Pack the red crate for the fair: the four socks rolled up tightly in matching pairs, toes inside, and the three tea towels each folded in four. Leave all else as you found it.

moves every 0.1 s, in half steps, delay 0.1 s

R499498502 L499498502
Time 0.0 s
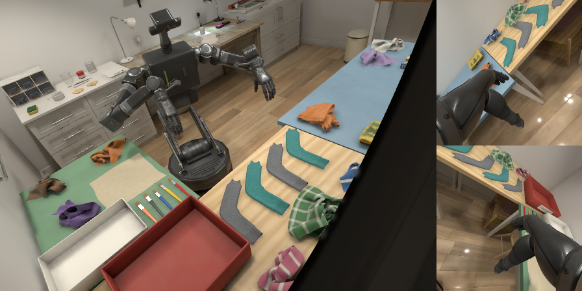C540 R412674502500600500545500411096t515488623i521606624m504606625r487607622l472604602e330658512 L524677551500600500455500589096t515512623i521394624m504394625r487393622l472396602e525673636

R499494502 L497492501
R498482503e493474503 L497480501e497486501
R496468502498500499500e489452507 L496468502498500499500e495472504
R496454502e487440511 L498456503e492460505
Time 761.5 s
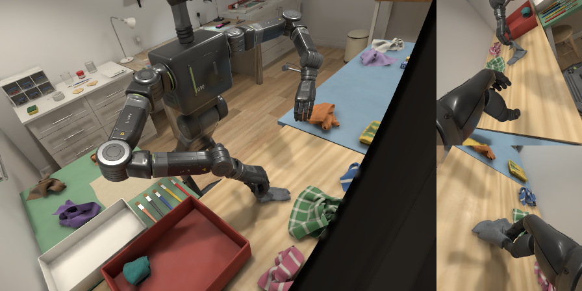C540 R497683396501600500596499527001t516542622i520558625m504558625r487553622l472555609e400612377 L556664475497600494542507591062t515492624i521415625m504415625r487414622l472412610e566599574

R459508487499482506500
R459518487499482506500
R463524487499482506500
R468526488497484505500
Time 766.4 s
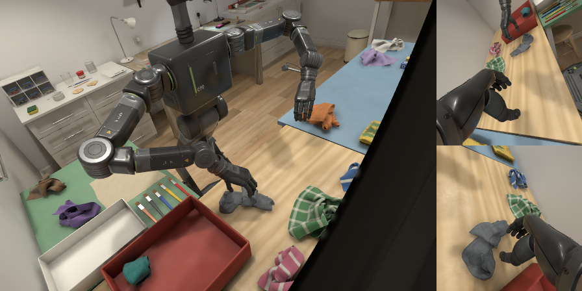C540 R486681396495600500600505495048t515515624i521578625m504578625r487579622l473580610e390610379 L556664475497600494542507591062t515492624i521415625m504415625r487414622l472412610e566599574

R586510517499522495500
R586512517500520496500e587536499
R583514517500518496500e587530503
R566512514499514497500
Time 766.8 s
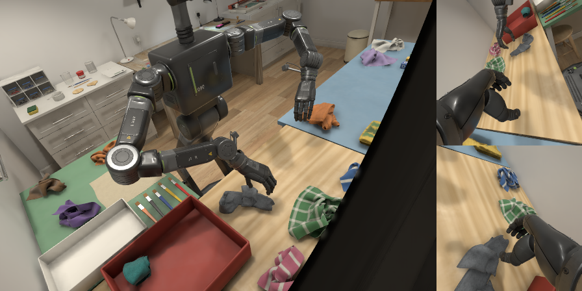C540 R504683399498600500598502479048t515515624i521578625m504578625r487579622l473580610e408618378 L556664475497600494542507591062t515492624i521415625m504415625r487414622l472412610e566599574

R548510510499510497500
R523504504499506497500
R505500503
hold
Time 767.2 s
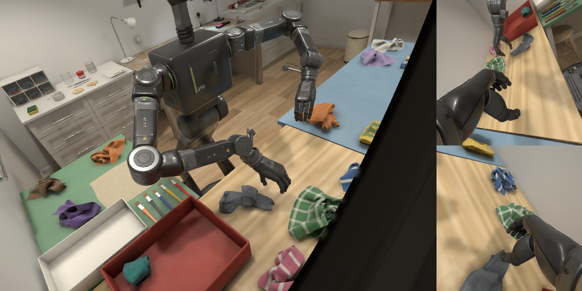C540 R515686401500600501596501471048t515515624i521578625m504578625r487579622l473580610e419622379 L556664475497600494542507591062t515492624i521415625m504415625r487414622l472412610e566599574

hold
hold
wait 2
R497500498
hold
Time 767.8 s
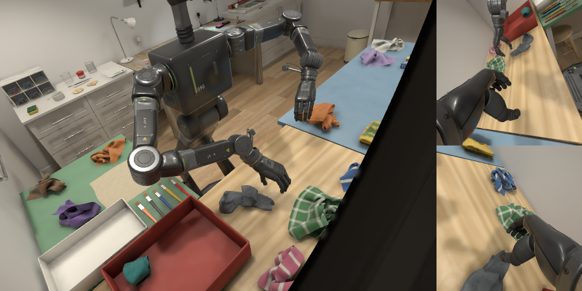C540 R515686401500600500596500471048t515515624i521578625m504578625r487579622l473580610e419623379 L556664475497600494542507591062t515492624i521415625m504415625r487414622l472412610e566599574

hold
R498498499
hold
R495500492500502500500
R490506482501508503500
R484514472501514505500
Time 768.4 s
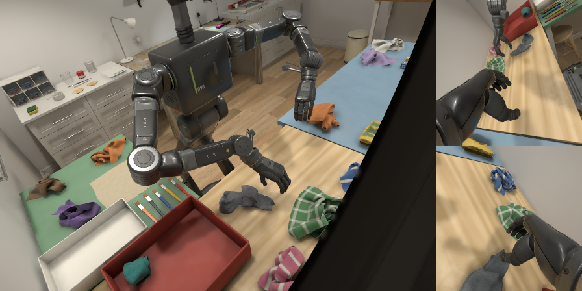C540 R515686401500600500596500471048t515515624i521578625m504578625r487579622l473580610e418623379 L556664475497600494542507591062t515492624i521415625m504415625r487414622l472412610e566599574

R480522463501518505500
R480530463503522507500
R484536472505526508500
R491542483504520509500
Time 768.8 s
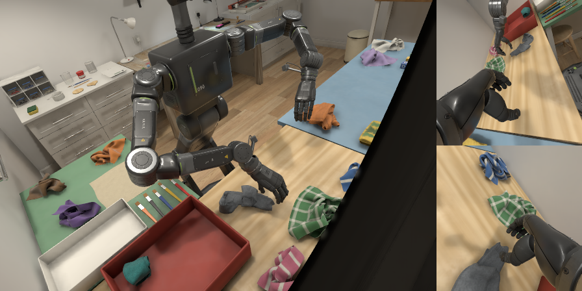C540 R511691394496600502591505459048t515515624i521578625m504578625r487579622l473580610e417624379 L556664475497600494542507591062t515492624i521415625m504415625r487414622l472412610e566599574

R495544492504510509500e517512506
R497540498505502508500
R500530500503500507500
R497520501t500503500r500497500l500498500
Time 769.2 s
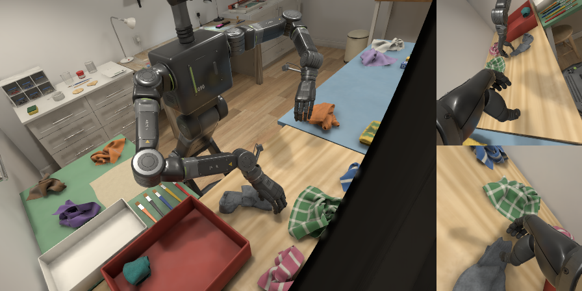C540 R510700392490599506586512451048t515515624i521578625m504578625r487579622l473580610e420627381 L556664475497600494542507591062t515492624i521415625m504415625r487414622l472412610e566599574

R495508501501500503500t501508499i500497500m500499500
R492504502t501512499i500495500m500497500r500495500l500495500
R491504504502500504500t501515497i500492499m500496499r500496500
R491506504t500510498m500496499r500496500l500496500
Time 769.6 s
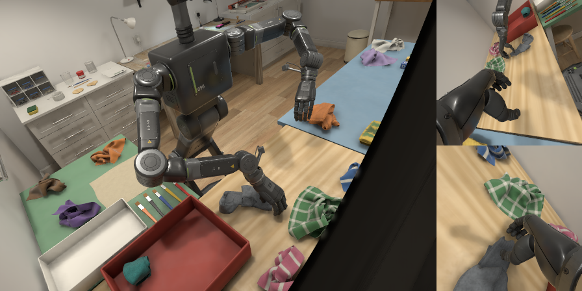C540 R510702392488599507586514451040t516522624i521577625m504577625r487576622l473578610e421628381 L556664475497600494542507591062t515492624i521415625m504415625r487414622l472412610e566599574

R491504504502500504500t500510498i500492499m500495499r500496500l500496500 L498498499
R491502504501500505500t500504500i500496500m500497500r500496500l500496500
R491502504503500507500t500506499i500495500m500496500r500496500l500496500
R492502502t500505499i500496500m500496500r500496500l500496500
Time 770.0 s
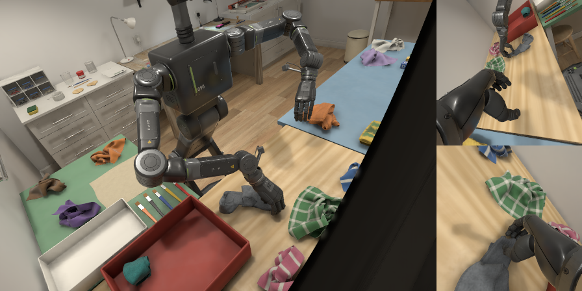C540 R509702392486599508585517451021t516534622i521568624m504572624r487570622l473572610e421628381 L556664475497600494542507591062t515492624i521415625m504415625r487414622l472412610e566599574

R492500502502500504500t500505499i500495500m500496500r500496500l500496500
R491500504t500504499m500496500
R492498505501500503500t500504499i500496499m500497500r500497500l500497500
R493498503501500503500m500497500r500497500l500497500
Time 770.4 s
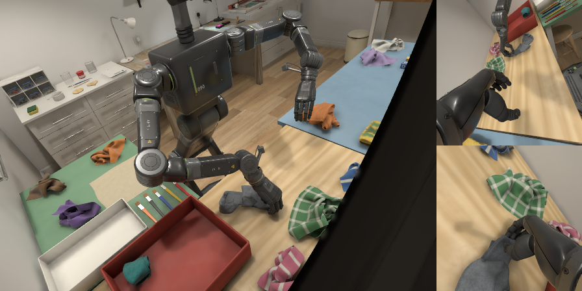C540 R507702393483598510585520451011t516539621i521563624m504567624r487566622l472568610e421627381 L556664475497600494542507591062t515492624i521415625m504415625r487414622l472412610e566599574

R493496503t500503500i500497500m500497500r500497500l500497500
R492496502504500505500
R491496504507500509500t500503500i500497500m500498500r500498500l500498500
R492496505507500509500t500503499i500497499m500497500r500497500l500497500
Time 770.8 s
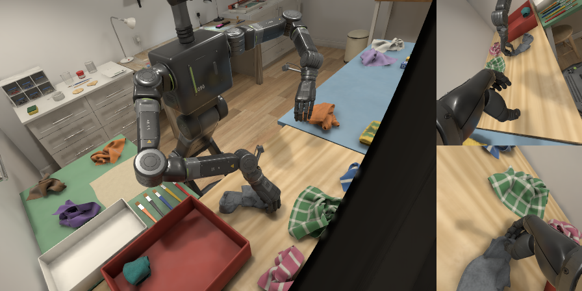C540 R506702394480597511584522451005t516542621i521560624m504564624r487563622l472565610e421627381 L556664475497600494542507591062t515492624i521415625m504415625r487414622l472412610e566599574

R495496501t500504499i500496499r500497500l500497500
hold
Rr500498500l500498500
Rt501504499i499496499m500498500
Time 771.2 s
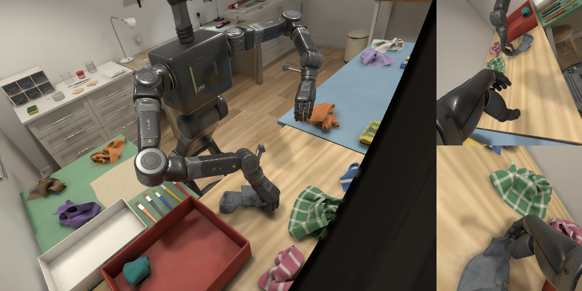C540 R505702394477596514583527452001t516543621i521559624m504561624r487559622l472561610e421626381 L556664475497600494542507591062t515492624i521415625m504415625r487414622l472412610e566599574

hold
Rr500499500l500499500
Rt501505499i500495499m500498500r500498500l500499500
hold
Rl500499500
Rt501506498i500494498m500497499r500498500l500498500
R496490502498498499500i500493498
R491476507495496492500t501507497
R485458510492496486500l500499500
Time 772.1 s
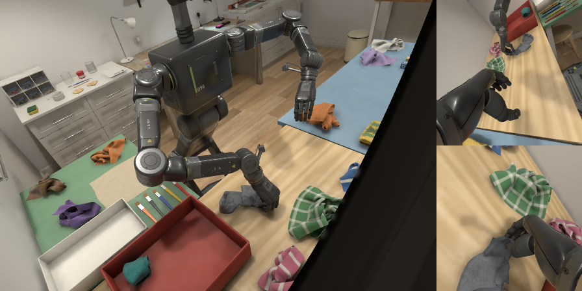C540 R505701395477596513584527452000t516544622i521559625m504558624r487555622l472558610e421626380 L556664475497600494542507591062t515492624i521415625m504415625r487414622l472412610e566599574

R478442513490494482500e455478489
R476428516491492480500e451470489
R477422519491490480500e451470492
R479418520492488481500e453468493
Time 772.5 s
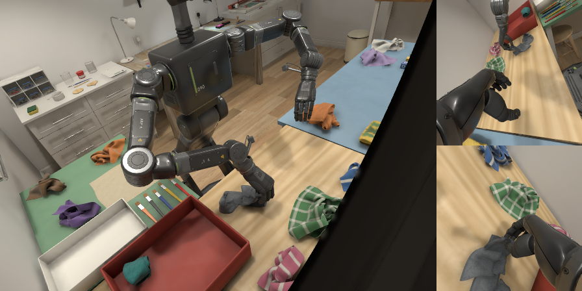C540 R502690397488599506588513455000t516544621i522558625m504558624r487555622l472557610e412622378 L556664475497600494542507591062t515492624i521415625m504415625r487414622l472412610e566599574

R480416521493486484500
R481416519495486485500 L502498504t500499500i500501500m500501500r500501500l500498499
R481416519495486485500 L508498510
R486418515495486485500 L514498515l500499499
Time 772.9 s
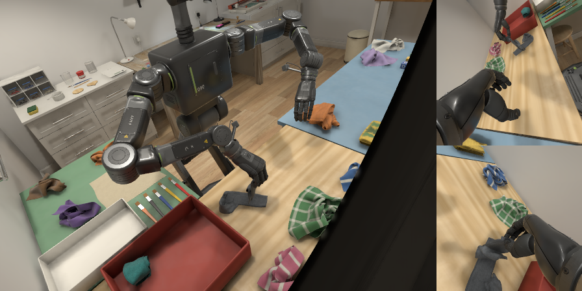C540 R498672401501600500593499463000t516544621i522559625m504558624r487555622l472557610e403615377 L556664476497600494542507590061t515492624i521415625m504415625r487414622l472412610e565599574

R491420511495486485500 L521498520l500502500
R499418509496484484500 L527498525500498500500
R510414511497482482500e478464498 L531500530
R522412518498480480500e497466498 L531500530
